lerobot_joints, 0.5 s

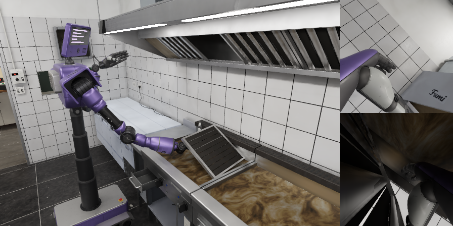R joints 30 8 28 45 -58 32 -131, 1023 -663 1066, 74 -2 67, 67 -1 -74, 168, tips -30 -35 194, 41 226 192, 7 234 202, -27 226 194, -58 200 167. L joints 20 28 25 140 49 -53 82, 657 430 1705, 62 -77 16, -70 -63 -34, 168, tips 26 19 216, 37 -182 218, 7 -183 219, -22 -184 213, -49 -181 180. Torso joints 714. Camera -252 -1957 1845, 51 80 -32, 84 -55 -3
{"right_j1.pos": 30.0, "right_j2.pos": 8.2, "right_j3.pos": 27.7, "right_j4.pos": 44.7, "right_j5.pos": -58.4, "right_j6.pos": 32.4, "right_j7.pos": -130.7, "right_grip.pos": 100, "right_thumb_x.pos": -30.0, "right_thumb_y.pos": -35.5, "right_thumb_z.pos": 194.1, "right_index_x.pos": 40.8, "right_index_y.pos": 226.2, "right_index_z.pos": 191.5, "right_middle_x.pos": 7.3, "right_middle_y.pos": 233.6, "right_middle_z.pos": 201.7, "right_ring_x.pos": -26.6, "right_ring_y.pos": 226.5, "right_ring_z.pos": 194.0, "right_little_x.pos": -58.1, "right_little_y.pos": 199.8, "right_little_z.pos": 166.5, "left_j1.pos": 20.2, "left_j2.pos": 27.7, "left_j3.pos": 25.1, "left_j4.pos": 140.0, "left_j5.pos": 48.6, "left_j6.pos": -53.3, "left_j7.pos": 82.2, "left_grip.pos": 100, "left_thumb_x.pos": 26.3, "left_thumb_y.pos": 18.5, "left_thumb_z.pos": 216.2, "left_index_x.pos": 36.8, "left_index_y.pos": -182.4, "left_index_z.pos": 218.3, "left_middle_x.pos": 7.0, "left_middle_y.pos": -183.0, "left_middle_z.pos": 219.2, "left_ring_x.pos": -21.9, "left_ring_y.pos": -184.0, "left_ring_z.pos": 212.7, "left_little_x.pos": -49.1, "left_little_y.pos": -180.8, "left_little_z.pos": 180.0, "t1.pos": 714.0}

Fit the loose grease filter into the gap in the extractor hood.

{"right_j1.pos": 28.4, "right_j2.pos": 9.3, "right_j3.pos": 23.9, "right_j4.pos": 46.7, "right_j5.pos": -59.7, "right_j6.pos": 33.1, "right_j7.pos": -125.4, "right_grip.pos": 100, "right_thumb_x.pos": -44.1, "right_thumb_y.pos": -37.0, "right_thumb_z.pos": 185.5, "right_index_x.pos": 40.0, "right_index_y.pos": 227.0, "right_index_z.pos": 190.9, "right_middle_x.pos": 6.1, "right_middle_y.pos": 234.2, "right_middle_z.pos": 200.3, "right_ring_x.pos": -26.4, "right_ring_y.pos": 225.8, "right_ring_z.pos": 194.3, "right_little_x.pos": -59.7, "right_little_y.pos": 203.3, "right_little_z.pos": 163.1, "left_j1.pos": 20.1, "left_j2.pos": 27.8, "left_j3.pos": 25.2, "left_j4.pos": 140.1, "left_j5.pos": 48.6, "left_j6.pos": -53.3, "left_j7.pos": 82.2, "left_grip.pos": 100, "left_thumb_x.pos": 26.3, "left_thumb_y.pos": 18.5, "left_thumb_z.pos": 216.2, "left_index_x.pos": 36.9, "left_index_y.pos": -182.4, "left_index_z.pos": 218.3, "left_middle_x.pos": 7.0, "left_middle_y.pos": -183.0, "left_middle_z.pos": 219.2, "left_ring_x.pos": -21.9, "left_ring_y.pos": -184.0, "left_ring_z.pos": 212.7, "left_little_x.pos": -49.1, "left_little_y.pos": -180.8, "left_little_z.pos": 180.0, "t1.pos": 714.1}
